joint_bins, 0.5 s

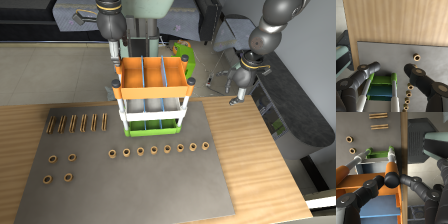R joints 126 22 -100 139 -68 26 28, 314 -64 1096, -2 -3 -100, -100 0 2, 23, tips 0 -21 145, 23 78 145, 0 19 147, -23 78 145. L joints 123 66 -131 128 -74 4 -33, 401 338 986, 0 0 -100, 100 -1 0, 38, tips 0 29 145, 23 -103 129, 0 -27 147, -23 -102 129. Torso joints 783. Base. Camera 778 10 1458, -55 14 -82, 12 99 9

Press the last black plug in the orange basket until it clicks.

134 131 136 127 126 142 128 83 128 120 128 128 141 121 128 136 128 128 142 121 128 128 128 128 128 128 128 77 128 128 128 128 128 128 128 128 128 128 128 128 128 128 128 128
